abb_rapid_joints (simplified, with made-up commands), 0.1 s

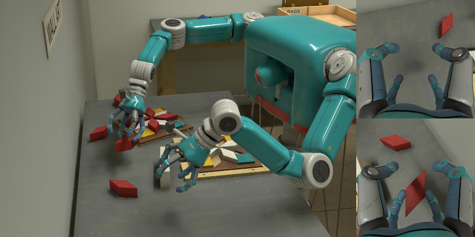R joints 89 30 -85 68 -93 39 -32, 639 1 114, 44 47 -76, 14 -88 -46, 65, tips 0 -45 123, 45 0 123, 0 33 124, -33 0 124. L joints 39 29 3 97 -139 93 -52, 598 311 136, 58 -27 -77, 20 -87 46, 75, tips 0 45 123, 44 0 123, 0 -44 123, -44 0 123. Torso joints 436. Base. Camera 929 1269 759, -31 -85 -42, -93 35 -2
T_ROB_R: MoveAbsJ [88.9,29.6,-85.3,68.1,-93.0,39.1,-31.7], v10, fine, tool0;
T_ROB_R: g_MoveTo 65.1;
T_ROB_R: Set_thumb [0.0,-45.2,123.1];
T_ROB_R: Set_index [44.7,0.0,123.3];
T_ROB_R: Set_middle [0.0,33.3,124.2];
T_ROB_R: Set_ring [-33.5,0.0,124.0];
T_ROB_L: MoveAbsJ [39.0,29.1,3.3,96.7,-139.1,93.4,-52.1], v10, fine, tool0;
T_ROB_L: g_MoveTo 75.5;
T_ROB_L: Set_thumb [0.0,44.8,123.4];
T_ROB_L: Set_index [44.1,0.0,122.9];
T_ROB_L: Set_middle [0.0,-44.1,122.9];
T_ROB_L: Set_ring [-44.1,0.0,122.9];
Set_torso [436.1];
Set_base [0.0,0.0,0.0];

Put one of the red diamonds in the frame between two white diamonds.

T_ROB_R: MoveAbsJ [90.6,35.9,-86.3,82.3,-96.1,39.0,-25.8], v600, fine, tool0;
T_ROB_R: g_MoveTo 50.1;
T_ROB_R: Set_thumb [0.0,-45.5,123.2];
T_ROB_R: Set_index [44.5,0.0,123.4];
T_ROB_R: Set_middle [0.0,27.4,123.3];
T_ROB_R: Set_ring [-27.7,0.0,123.0];
T_ROB_L: MoveAbsJ [38.7,29.0,3.2,96.5,-139.3,93.0,-52.3], v20, fine, tool0;
T_ROB_L: g_MoveTo 76.2;
T_ROB_L: Set_thumb [0.0,44.7,123.4];
T_ROB_L: Set_index [44.4,0.0,122.9];
T_ROB_L: Set_middle [0.0,-44.4,122.9];
T_ROB_L: Set_ring [-44.4,0.0,122.9];
Set_torso [438.4];
